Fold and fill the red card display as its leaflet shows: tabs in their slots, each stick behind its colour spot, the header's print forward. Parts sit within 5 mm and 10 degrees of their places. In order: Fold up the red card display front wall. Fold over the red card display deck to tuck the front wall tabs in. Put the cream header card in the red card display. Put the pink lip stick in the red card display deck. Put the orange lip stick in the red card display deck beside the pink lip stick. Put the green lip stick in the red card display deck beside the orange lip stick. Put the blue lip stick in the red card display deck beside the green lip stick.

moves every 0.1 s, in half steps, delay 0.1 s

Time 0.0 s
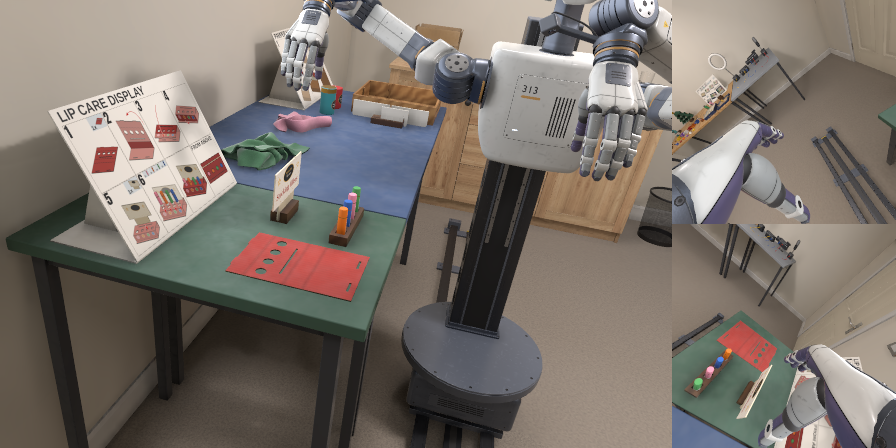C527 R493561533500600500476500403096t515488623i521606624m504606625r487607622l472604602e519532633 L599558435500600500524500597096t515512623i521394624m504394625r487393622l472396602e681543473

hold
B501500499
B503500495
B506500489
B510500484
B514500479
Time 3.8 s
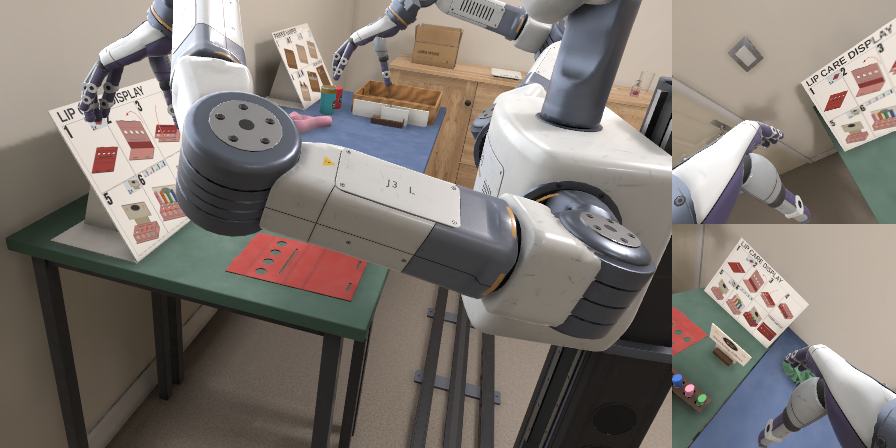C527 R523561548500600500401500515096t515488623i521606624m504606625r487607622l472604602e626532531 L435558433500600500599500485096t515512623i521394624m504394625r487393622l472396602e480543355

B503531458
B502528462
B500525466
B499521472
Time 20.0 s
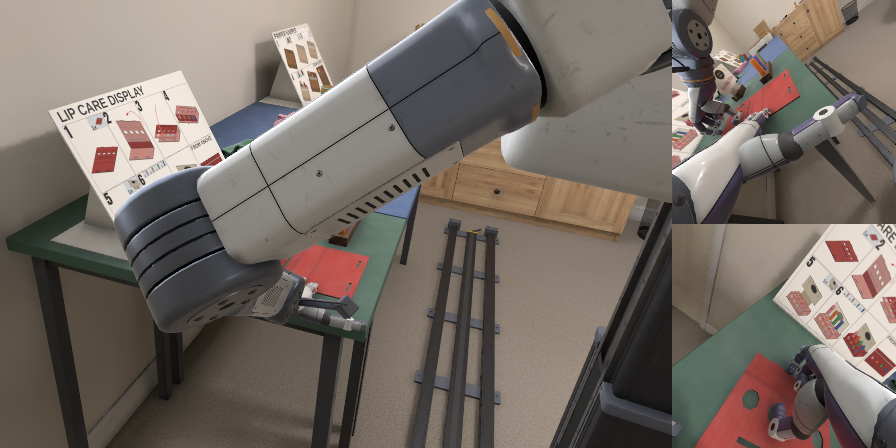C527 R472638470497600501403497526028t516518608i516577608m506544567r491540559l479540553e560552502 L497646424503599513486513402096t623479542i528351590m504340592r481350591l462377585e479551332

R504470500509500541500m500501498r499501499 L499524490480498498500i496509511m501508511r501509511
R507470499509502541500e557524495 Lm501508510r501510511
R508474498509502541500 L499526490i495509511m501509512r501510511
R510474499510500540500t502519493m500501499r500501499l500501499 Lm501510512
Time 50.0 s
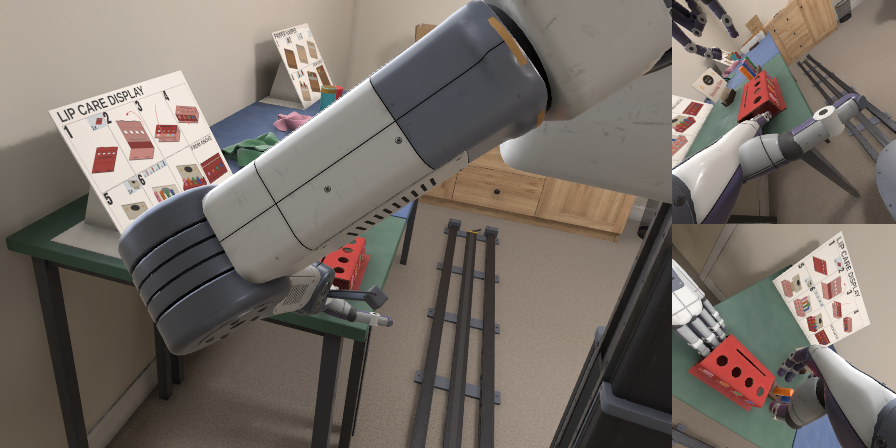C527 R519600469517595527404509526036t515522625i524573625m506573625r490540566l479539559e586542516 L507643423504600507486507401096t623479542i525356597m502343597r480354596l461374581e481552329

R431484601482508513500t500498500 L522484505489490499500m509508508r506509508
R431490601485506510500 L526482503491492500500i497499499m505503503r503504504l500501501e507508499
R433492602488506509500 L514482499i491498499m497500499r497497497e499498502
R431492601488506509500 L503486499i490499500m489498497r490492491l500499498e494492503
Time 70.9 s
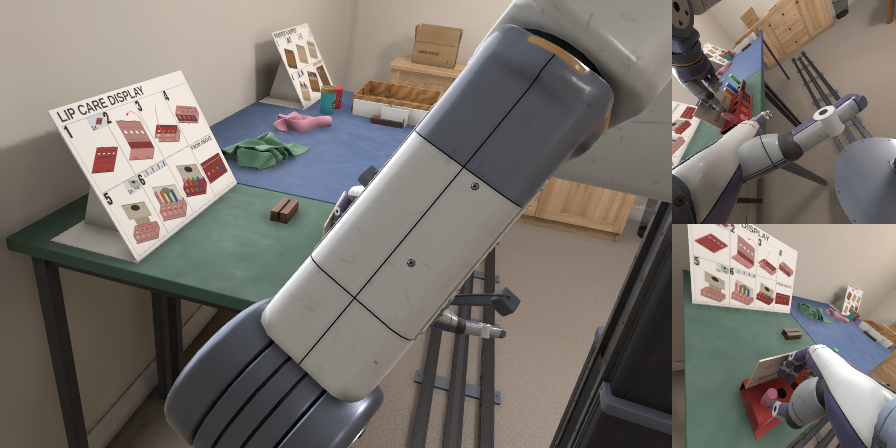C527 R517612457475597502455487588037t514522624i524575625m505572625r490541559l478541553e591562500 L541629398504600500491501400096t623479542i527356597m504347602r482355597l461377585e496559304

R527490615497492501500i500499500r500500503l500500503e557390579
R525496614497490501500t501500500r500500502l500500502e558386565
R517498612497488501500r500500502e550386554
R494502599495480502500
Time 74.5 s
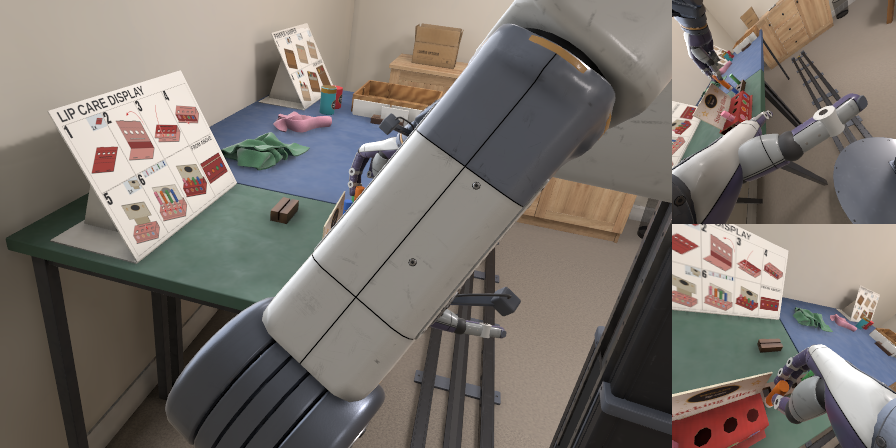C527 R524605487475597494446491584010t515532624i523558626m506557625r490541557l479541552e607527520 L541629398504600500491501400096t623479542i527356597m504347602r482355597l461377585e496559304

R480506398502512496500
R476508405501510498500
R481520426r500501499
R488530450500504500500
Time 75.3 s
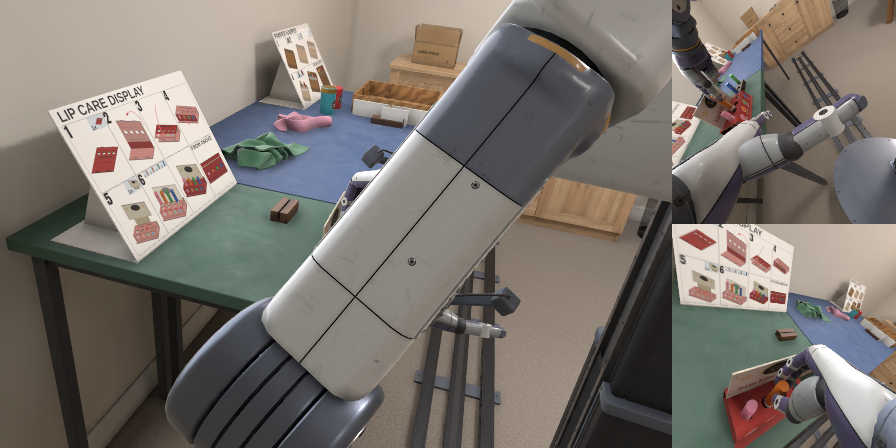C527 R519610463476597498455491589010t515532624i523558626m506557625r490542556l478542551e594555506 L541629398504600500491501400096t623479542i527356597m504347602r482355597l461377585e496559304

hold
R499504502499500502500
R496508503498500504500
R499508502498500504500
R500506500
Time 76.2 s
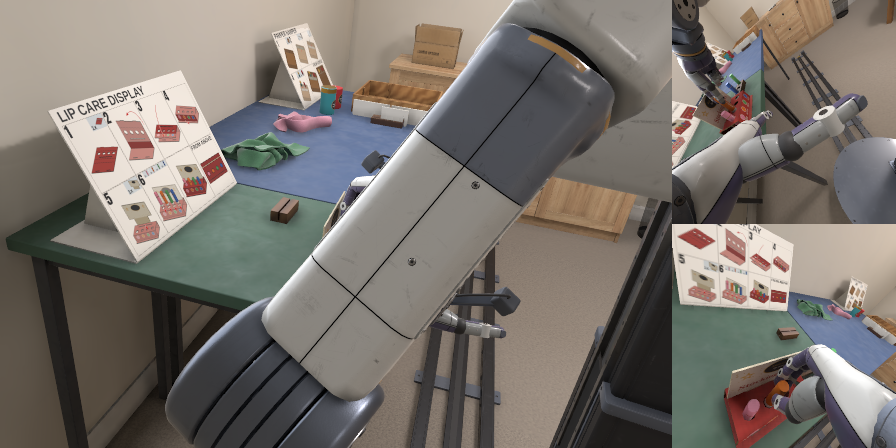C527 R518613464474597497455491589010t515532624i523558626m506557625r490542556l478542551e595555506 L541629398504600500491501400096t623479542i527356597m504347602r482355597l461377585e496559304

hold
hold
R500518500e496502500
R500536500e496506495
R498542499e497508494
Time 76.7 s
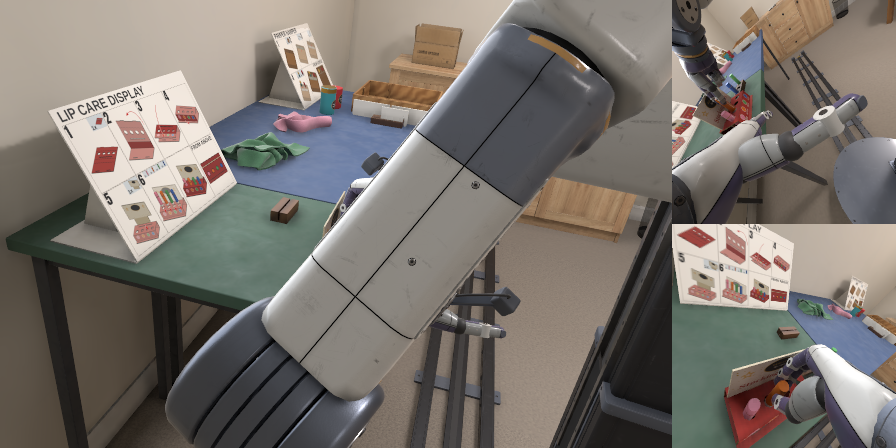C527 R518615464474597497455491589010t515532624i523558626m506557625r490542556l478542551e595555505 L541629398504600500491501400096t623479542i527356597m504347602r482355597l461377585e496559304

R498534499
R500520500
hold
hold
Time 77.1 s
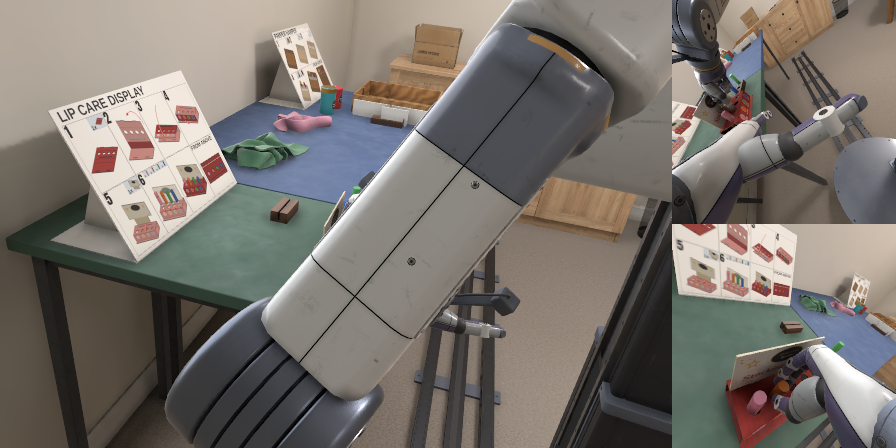C527 R518621464474597497455491589010t515532624i523558626m506557625r490542556l478542551e594557504 L541629398504600500491501400096t623479542i527356597m504347602r482355597l461377585e496559304

R500500500500496500500t501518494i498490496m500491496
Rt500506499i499496499m500497499
R500498500t500499500i500501500m500501500
R500492500500502500500t500497500i500503500m500503500
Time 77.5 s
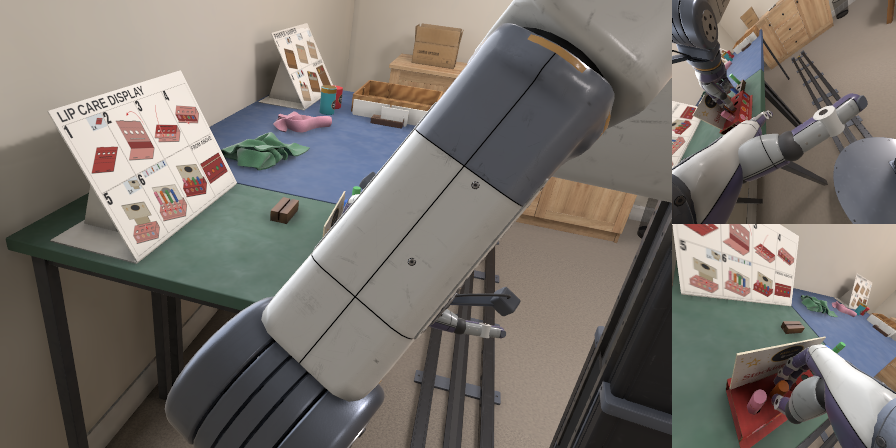C527 R518621464474597497453491588011t515532624i523558626m506557625r490542556l478542551e594557504 L541629398504600500491501400096t623479542i527356597m504347602r482355597l461377585e496559304

R501466503500504500500t500496500i500505500m500505500
R501442510500502500500t500486499i500513499m500515499r500500503l500499502
R511440542500496500500t500489500i500514500m500515500r500499504l501498506
R521458579500492500500t500494500i500510500m500510500r500498507e539414562
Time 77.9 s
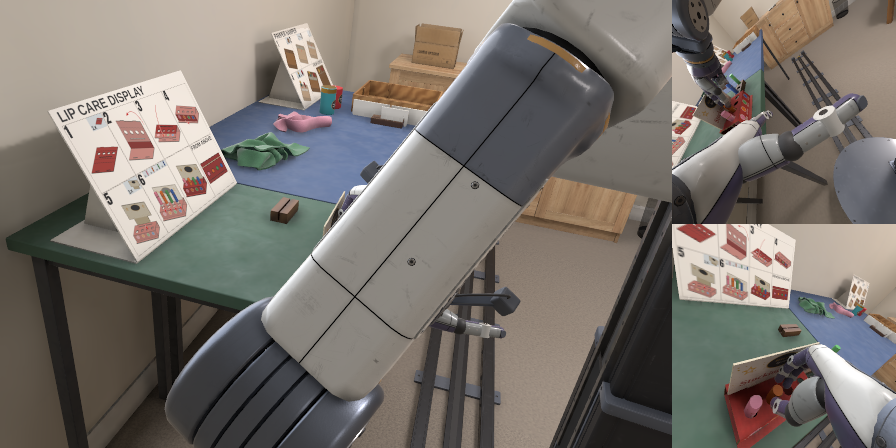C527 R518615464474597497455491589025t515525624i524565626m506565625r490542557l478541552e595555506 L541629398504600500491501400096t623479542i527356597m504347602r482355597l461377585e496559304

R530478605500492500500r500500504l500499502e550390568
R529490614499490502500r500501503l500500502
R524496615499488502500r500500502
R518498617499488502500
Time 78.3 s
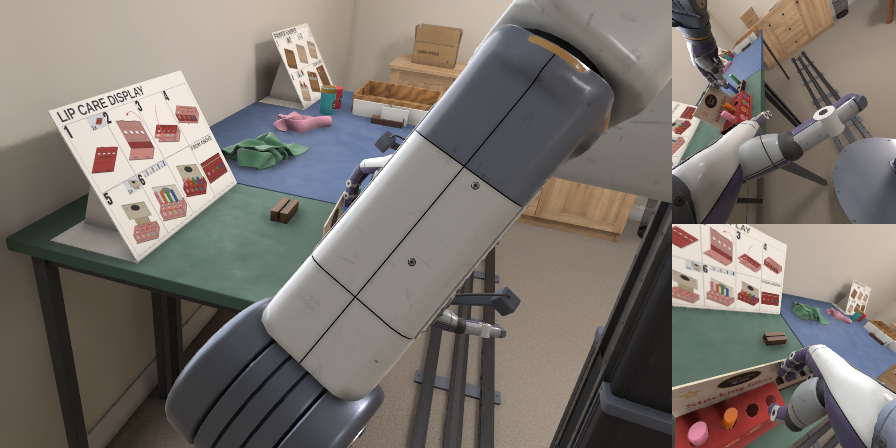C527 R523610483474597495450491586041t515519624i524575626m506574625r490542563l478539557e604536517 L541629399504600500491501400096t623479542i527356597m504347602r482355597l461377585e496559304

R508500616497486501500r500499501l500500502
R500500618498484499500r500499501
R492502619500482500500r500499501
R491504609499482502500r500500501
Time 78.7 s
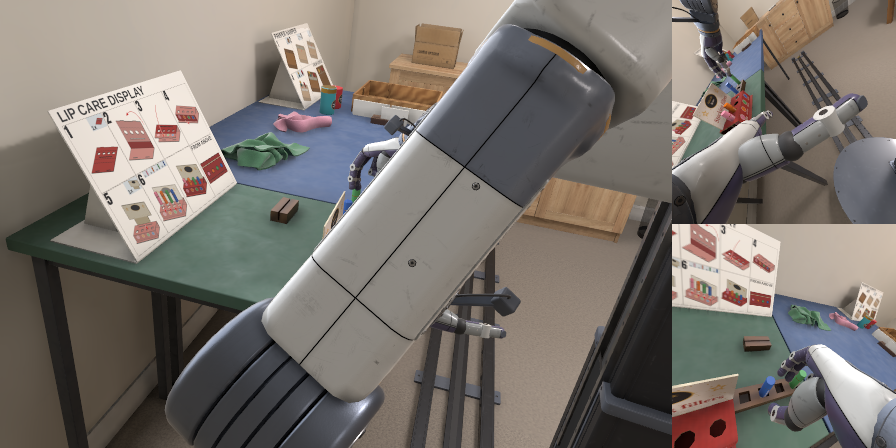C527 R526610506475596492441492580041t515519624i524575626m506574625r490541565l478539559e611517522 L541629398504600500491501400096t623479542i527356597m504347602r482355597l461377585e496559304

R494512583499486502500r500500501
R496516557500492500500
R497512526500496500500
R498506508
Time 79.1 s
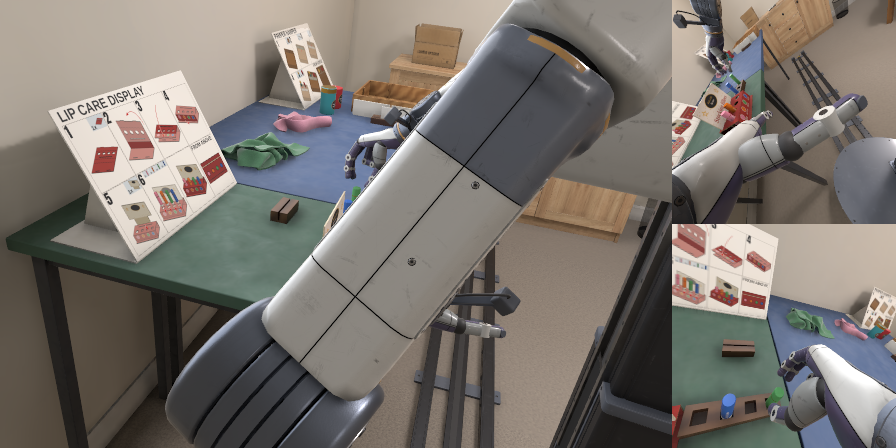C527 R525612524475596489434492574041t515519624i524575626m506574625r490540566l478539560e613512523 L541629398504600500491501400096t623479542i527356597m504347602r482355597l461377585e496559304

hold
hold
R500500500
R500506500t500505500i500495500m500495500
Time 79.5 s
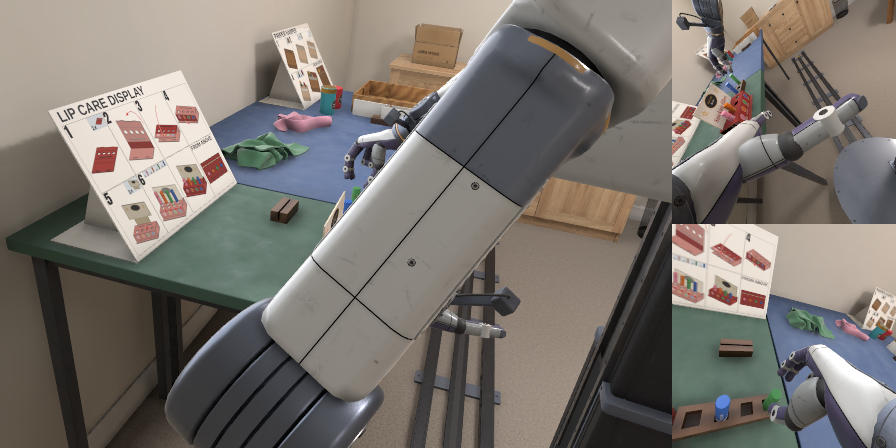C527 R524613525475596489433492574041t515519624i524575626m506574625r490540566l478539560e612512523 L541629398504600500491501400096t623479542i527356597m504347602r482355597l461377585e496559304

R500516500
R500526500i500495500m500495500
R499532502t500504500i500494500m500495500
R499530502t500504500i500495500m500495500
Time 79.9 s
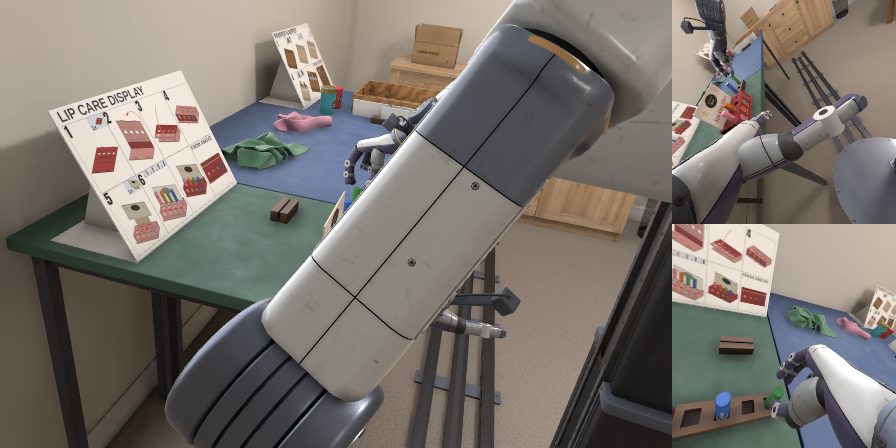C527 R524616525475596489433492574030t515524624i524569626m506569625r490540566l478539560e612514523 L541629398504600500491501400096t623479542i527356597m504347602r482355597l461377585e496559304

R500522500t500504500i500494500m500495500
R500512500t500504500i500494500m500495500
R500506500t500504500i500494500m500495500
R500504500t500504500i500494500m500495500
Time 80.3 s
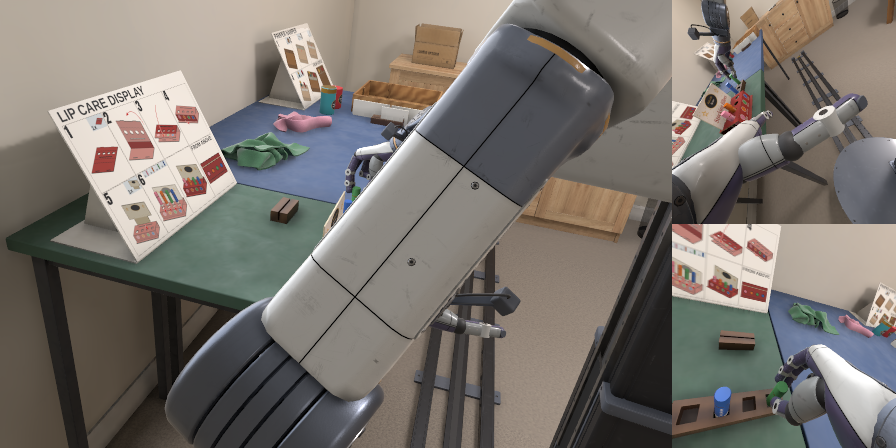C527 R524620525475596489433492574018t515529624i524561626m506562625r490540566l478539560e611518522 L541629398504600500491501400096t623479542i527356597m504347602r482355597l461377585e496559304

Rt500504500i500494500m500495500
R500502500t500499500i500499499m500495500
Rt500505499i499496499m500498499
Rt501516495i498492497m500495497r500500498l501500498
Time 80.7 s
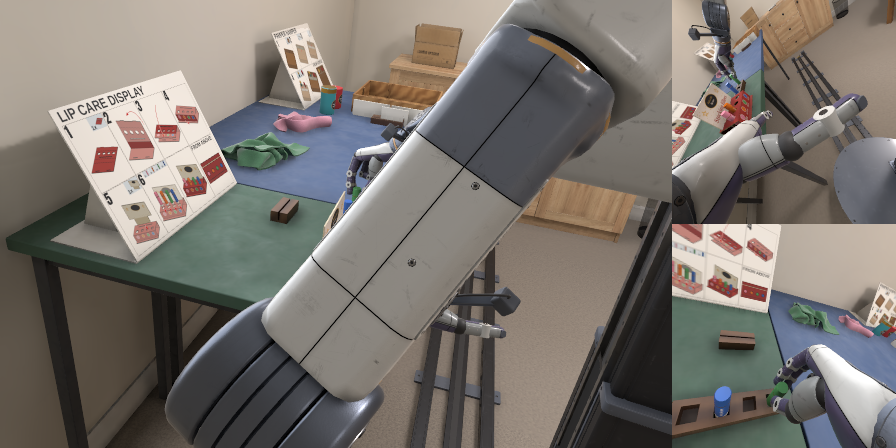C527 R524620525475596489433492574014t515529625i524558626m506558626r490540566l478539560e611518522 L541629398504600500491501400096t623479542i527356597m504347602r482355597l461377585e496559304

Rt502525491i498489496m499492495r500500497
Rt502519494i498491497m499493497r500500497l501500497
R500496500t502518494i498490496m500493497r500500497
R500468500t502518494i498489496r500500497l501500498
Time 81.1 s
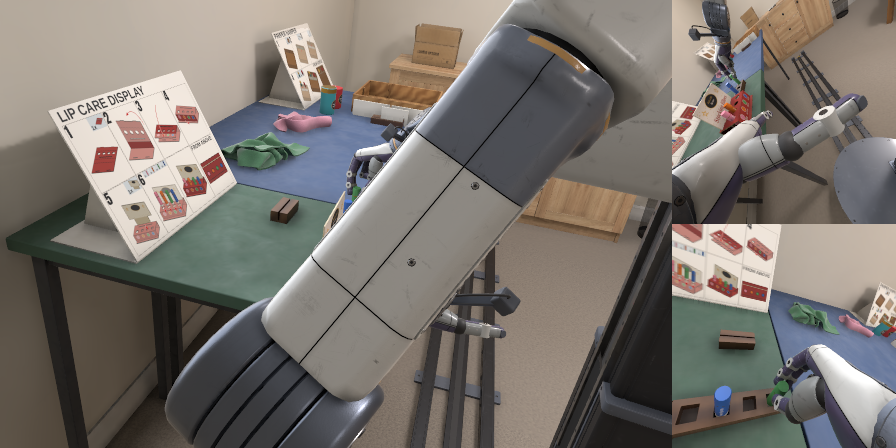C527 R524621525475596489433492574011t515532624i524558626m506558625r490540563l479539557e611519522 L541629398504600500491501400096t623479542i527356597m504347602r482355597l461377585e496559304

R501436498t502519494r500500497l500500498
R499410488500502500500t502519493m499492496r500500497l500500498
R503402470500504500500t502520493l500500498
R507422438500510500500t502521492i497488495r500501497l500501498
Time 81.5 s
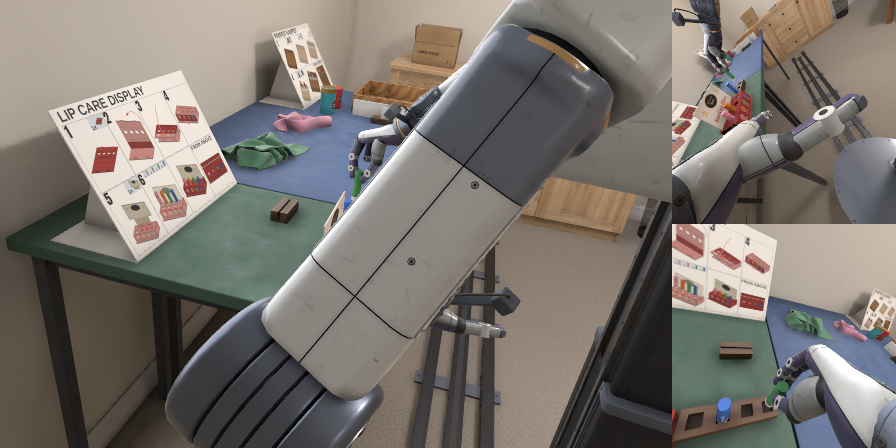C527 R524607523475596489434491575010t515532624i524557626m506558625r490540560l479540554e613510523 L541629399504600500491501400096t623479542i527356597m504347602r482355597l461377585e496559304

R507452408501514498500t503523491i497487494m500490495l500501498
R507484390501518498500t503524491i497486494l500501498
R505502382503518499500r499501499
R500514382503518499500l500501499e461598492
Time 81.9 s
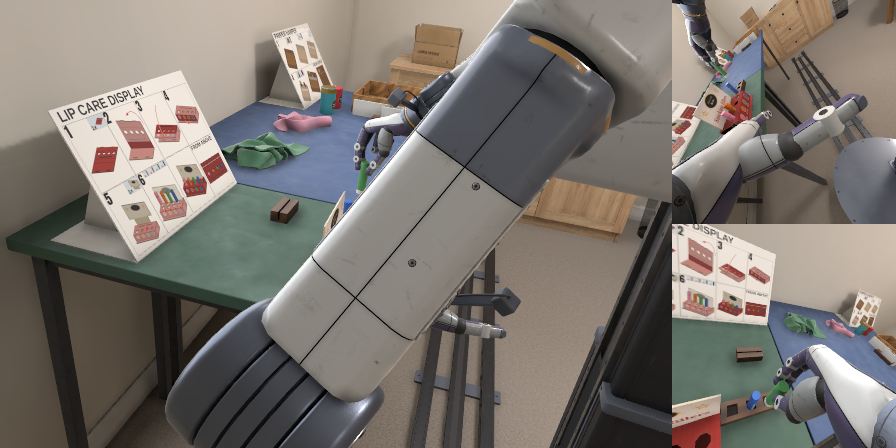C527 R526599505475596493442491581010t515533624i525557625m507558625r490541557l478541552e614508523 L541629398504600500491501400096t623479542i527356597m504347602r482355597l461377585e496559304

R491522383501516498500
R480526389501514498500t504524491i496487495r500502499
R478534395501514498500
R480542419501510498500
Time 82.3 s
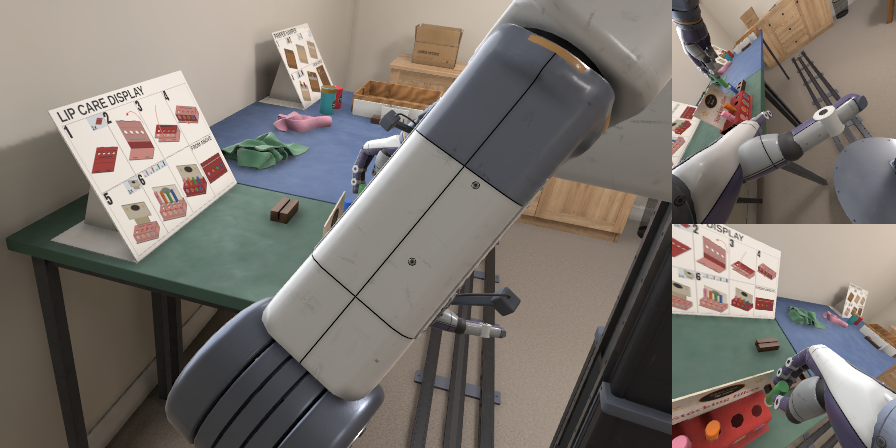C527 R523603482475597496451490587010t515532624i525557625m507558625r490542556l478542551e605530520 L541629398504600500491501400096t623479542i527356597m504347602r482355597l461377585e496559304

R487544448501506498500
R495530477
hold
hold
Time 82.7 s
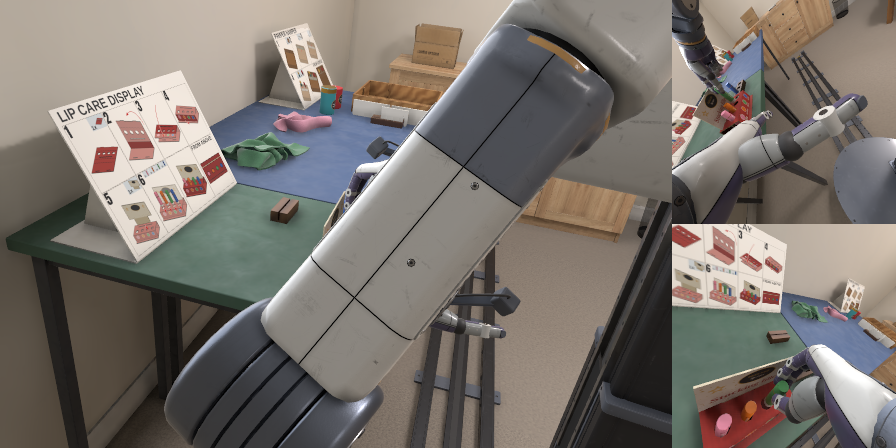C527 R521610473476597498455490589010t515533624i524557626m507558625r490543556l478542551e598547512 L541629398504600500491501400096t623479542i527356597m504347602r482355597l461377585e496559304

hold
hold
R498504499499500502500
R498510499
R498516499497500501500
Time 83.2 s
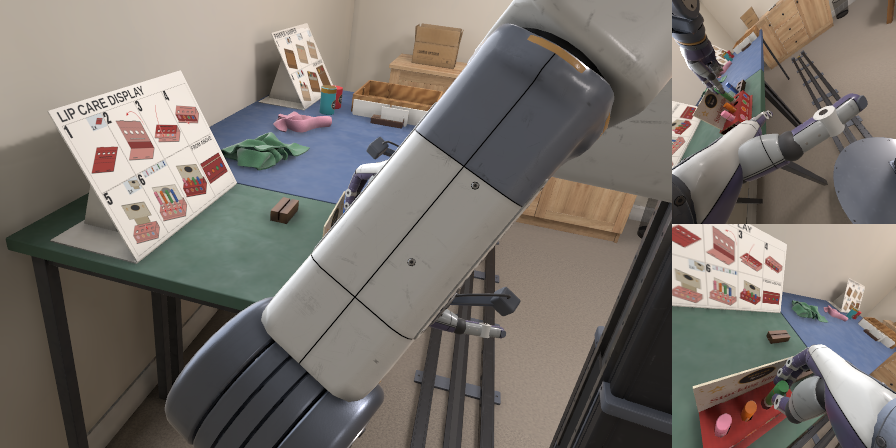C527 R521610473475597498455490589010t515533624i524557626m507558625r490543556l478542551e598547512 L541629398504600500491501400096t623479542i527356597m504347602r482355597l461377585e496559304

R500516500
R500512500
hold
hold
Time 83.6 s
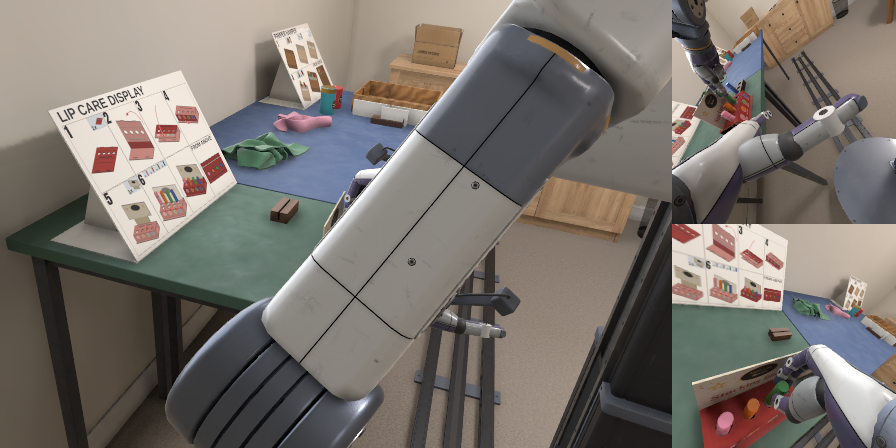C527 R521613473475597497455491589010t515533624i524557626m507558625r490543556l478542551e598548511 L541629398504600500491501400096t623479542i527356597m504347602r482355597l461377585e496559304

hold
R500518500e492504498
R500536500
R497542501
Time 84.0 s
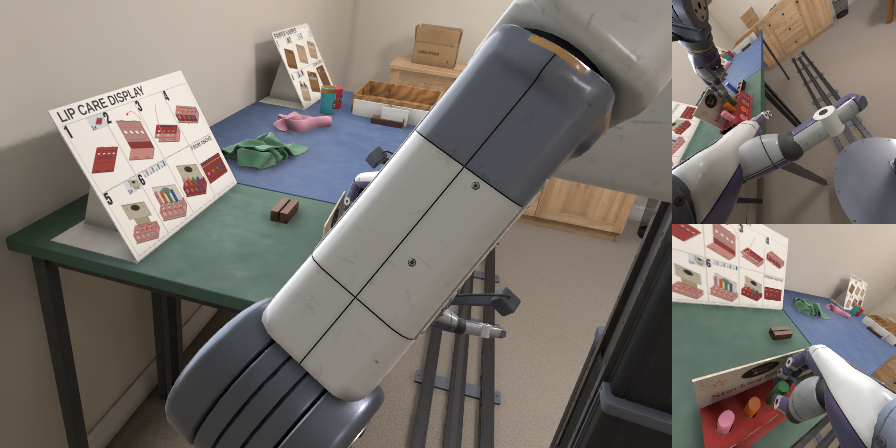C527 R521615473475597497455491589010t515533624i524557626m507558625r490543556l478542551e598548511 L541629398504600500491501400096t623479542i527356597m504347602r482355597l461377585e496559304

R500534500
R500520500
hold
hold
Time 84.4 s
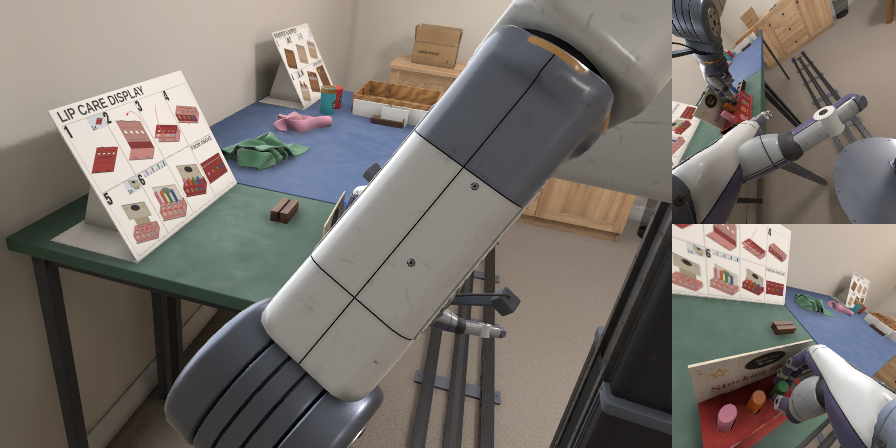C527 R520621473475597497455491589010t515533624i524557626m507558625r490543556l478542551e598550510 L541629398504600500491501400096t623479542i527356597m504347602r482355597l461377585e496559304

hold
R500500500500498500500t502512496i498493497m499495497
R500500500500496500500t500499500i500499500m500499500
R500498500500498500500t500498500i500502500m500502500
R500492500500502500500t500496500i500504500m501505500
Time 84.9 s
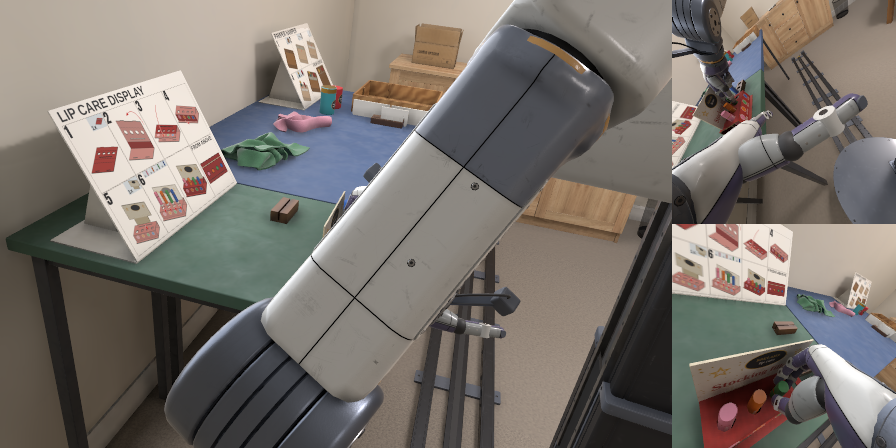C527 R520621473475597496453491588013t515531624i524558626m506558625r490543556l478542551e598550510 L541629398504600500491501400096t623479542i527356597m504347602r482355597l461377585e496559304

R499468502500504500500t500491500i501514500m500512500r500499502l500499501
R502444508t500487500i500517499m500516500r500497503l500500503
R511440538500496500500t500492500i499511499m500511500r500499505l500499503
R521456571500490500500i499504500r500499503l501498506e535410549
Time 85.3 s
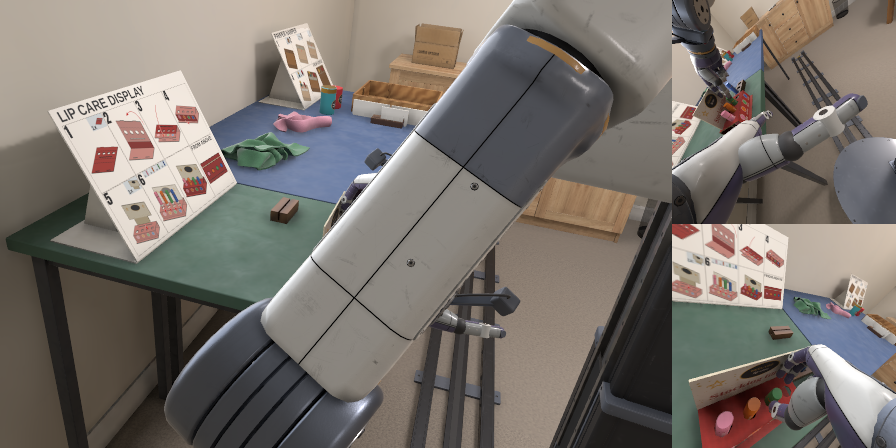C527 R521614474475597497455491589038t515520624i525573625m507572625r490541558l478541553e598548511 L541629398504600500491501400096t623479542i527356597m504347602r482355597l461377585e496559304

R520474597500486500500r500500502e540388551
R516490609499482502500r500500502l500500503
R494498604497476501500r500500502l500500502
R474504593497472501500r500500502
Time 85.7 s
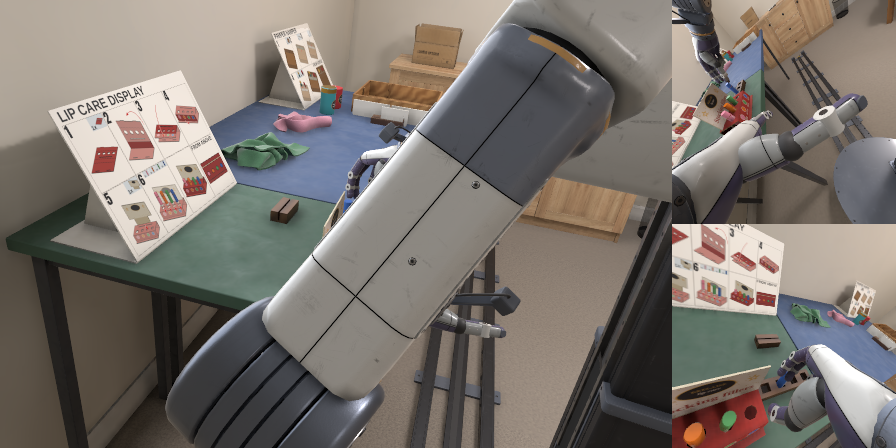C527 R524609493475597494445491583041t515519624i524575626m507575625r490541562l478539558e606528520 L541629399504600500491501400096t623479542i527356597m504347602r482355597l461377585e496559304

R467510569498476504500r500500502
R476518544499484502500r500500502
R487514520499492502500r500500502
R494506506
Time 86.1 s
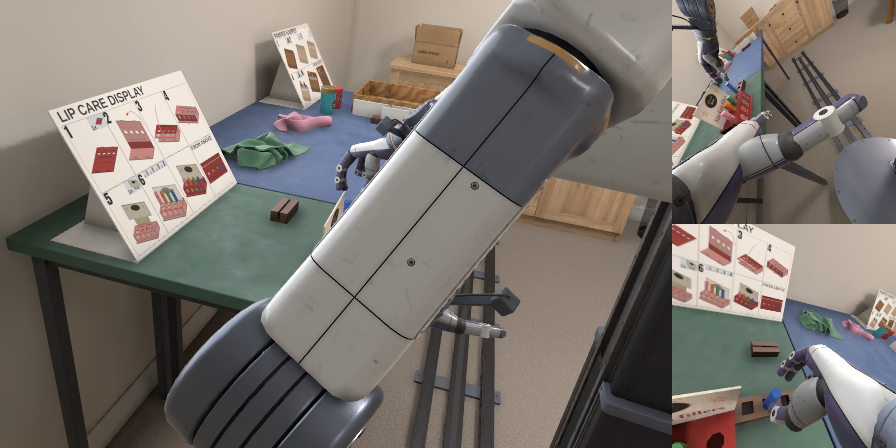C527 R519612505476596489434492574041t515519624i524575626m507575625r490541565l478539559e609520522 L541629398504600500491501400096t623479542i527356597m504347602r482355597l461377585e496559304

hold
hold
hold
R500512500t500505500i500494499m499496500
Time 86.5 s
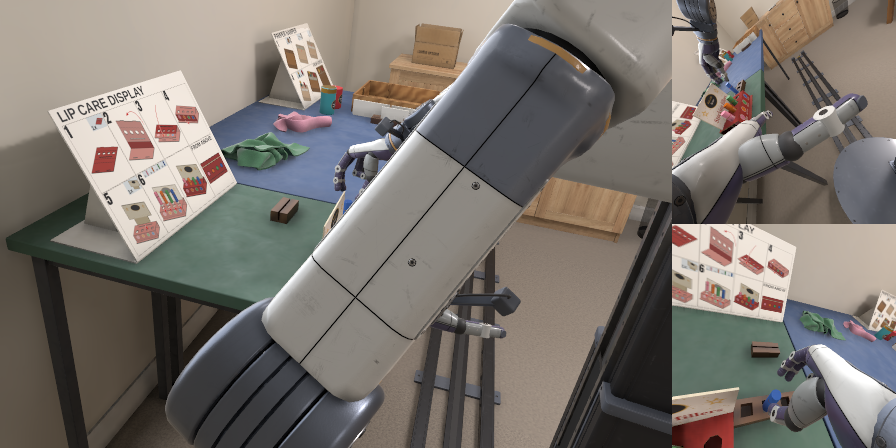C527 R519612506475596489433491574041t515519624i524575626m507575625r490541565l478539559e608520522 L541629398504600500491501400096t623479542i527356597m504347602r482355597l461377585e496559304

R501524503i500494499
R501532503i500495500m500496500
R502534501t500504500i500497500m500496500
R501526498i500497500m500496500
